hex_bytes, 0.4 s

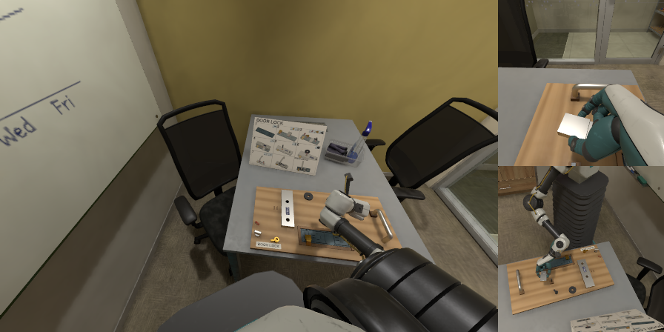R 463 676 416, 21 81 55, 93 0 -36, 17, tips 15 26 124, 15 70 125, 6 45 62, -10 43 56, -22 42 51. Base. Head -23 46. Camera 803, 0 72 70, 100 0 0

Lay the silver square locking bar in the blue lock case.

47168A5E88F57FA6ABFA7800800800800800800800800800800800800800800800800800800800800
